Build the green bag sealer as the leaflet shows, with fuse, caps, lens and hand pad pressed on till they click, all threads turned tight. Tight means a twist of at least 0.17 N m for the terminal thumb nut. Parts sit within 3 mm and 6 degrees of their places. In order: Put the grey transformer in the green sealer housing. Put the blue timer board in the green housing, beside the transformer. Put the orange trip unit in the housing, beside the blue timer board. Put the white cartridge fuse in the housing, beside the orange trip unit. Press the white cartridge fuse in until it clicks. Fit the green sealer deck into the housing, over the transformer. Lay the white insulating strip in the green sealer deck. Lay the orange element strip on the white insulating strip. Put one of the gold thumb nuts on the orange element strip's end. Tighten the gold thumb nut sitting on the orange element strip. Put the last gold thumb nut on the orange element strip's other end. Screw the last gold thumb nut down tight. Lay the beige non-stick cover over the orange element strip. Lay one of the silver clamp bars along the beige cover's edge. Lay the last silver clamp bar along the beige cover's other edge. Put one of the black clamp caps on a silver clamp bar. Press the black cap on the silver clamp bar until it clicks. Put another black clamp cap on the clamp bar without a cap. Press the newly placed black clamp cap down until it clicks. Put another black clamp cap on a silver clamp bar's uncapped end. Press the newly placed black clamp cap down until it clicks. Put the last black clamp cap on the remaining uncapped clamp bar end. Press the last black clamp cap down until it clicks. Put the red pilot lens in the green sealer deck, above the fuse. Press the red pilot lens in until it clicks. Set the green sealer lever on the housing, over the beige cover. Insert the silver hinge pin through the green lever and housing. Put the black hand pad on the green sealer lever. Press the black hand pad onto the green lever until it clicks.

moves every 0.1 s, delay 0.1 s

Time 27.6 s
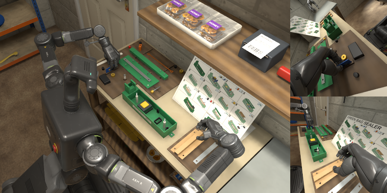C550 R561763411454586523517483597035t515522624i521572625m504572625r488573622l472574609e524743328 L450789542500600500435500576000t515463624i524448625m506447625r490460562l479461556e363745542

Lt501488496i499505498r500499497l500500498
L499495500t501487496m499508497l500499498
L500488500t501486495i499506498m499509496r500499498
L506482496t501485494i498507497m499510495l500499498
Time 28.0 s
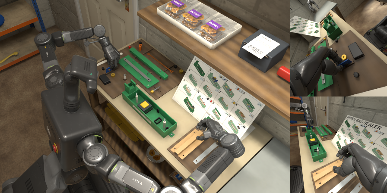C550 R561763411454586523517483597035t515522624i521572625m504572625r488573622l472574609e524743328 L450788542500600500435500576000t515462624i524448625m506447626r490460559l479460554e363744542

L516482491500499500500t501484494m499511494r500499498
L530482484500498500500
L543481478500497500500e535484512
L552480473500497500500i498508497r499499499l500499499e543478512
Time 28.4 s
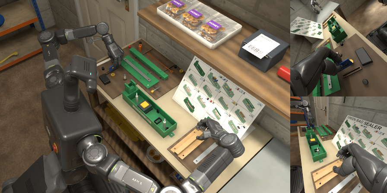C550 R560762411454586523517483597035t515522624i521572625m504572625r488573622l472574609e524743328 L456782539500600500434500575000t515461624i523448625m507448626r490459557l479459552e368742544

L554479471500497500500
L553481468500496500500
L551483464500496499500
L549488459500496499500
